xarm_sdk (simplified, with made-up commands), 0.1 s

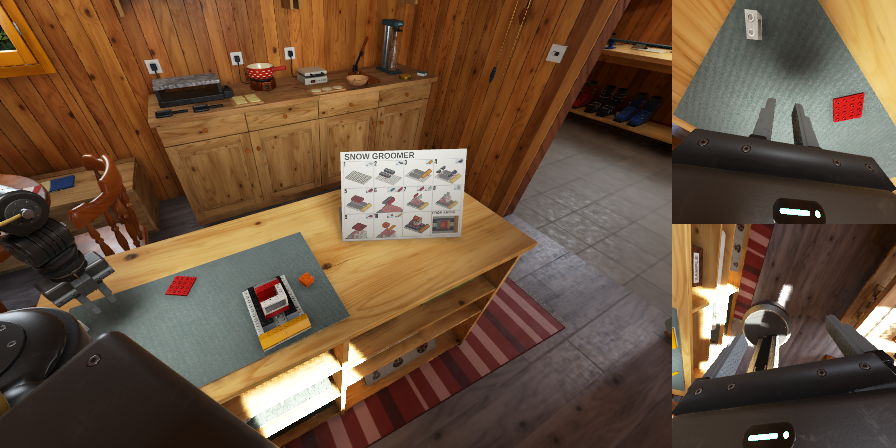R 460 -306 381, 0 0 -100, 0 -100 0, 110. L 184 698 114, 0 -1 -100, 100 -6 0, 24. Base. Head 28 42. Camera 124 39 690, 66 35 -67, 47 -88 0
right.set_servo_cartesian([459.6, -305.7, 381.1, -180.0, 0.0, 0.0])
right.set_gripper_position(850)
left.set_servo_cartesian([183.7, 697.6, 114.1, -179.9, 0.3, 86.5])
left.set_gripper_position(188)
base.move(0.0, 0.0, 0.0)
head.move(28.0, 41.9)

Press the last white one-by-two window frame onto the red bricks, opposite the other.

right.set_servo_cartesian([459.6, -305.4, 380.8, -180.0, 0.0, 0.0])
left.set_servo_cartesian([144.5, 751.4, 102.2, -180.3, -0.1, 91.4])
head.move(27.8, 42.0)
